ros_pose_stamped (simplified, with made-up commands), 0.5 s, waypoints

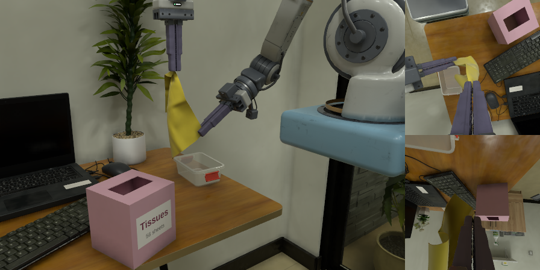R 680 186 926, 0 83 -56, -100 0 1, 2. L 704 243 1081, 0 0 -100, 8 100 0, 2. Camera 42 627 1134, 79 -55 -27, -57 -82 0
right_pose: {position: {x: 0.6801, y: 0.1861, z: 0.9264}, orientation: {x: -0.623, y: 0.624, z: 0.335, w: 0.331}}
right_gripper: {position: 0.0020}
left_pose: {position: {x: 0.7043, y: 0.2430, z: 1.0808}, orientation: {x: -0.042, y: -0.999, z: -0.002, w: 0.002}}
left_gripper: {position: 0.0017}

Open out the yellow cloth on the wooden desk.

right_pose: {position: {x: 0.7439, y: 0.1056, z: 0.9486}, orientation: {x: -0.695, y: 0.694, z: 0.134, w: 0.130}}
right_gripper: {position: 0.0000}
left_pose: {position: {x: 0.7385, y: 0.2436, z: 1.0212}, orientation: {x: -0.019, y: -1.000, z: 0.000, w: 0.001}}
left_gripper: {position: 0.0000}
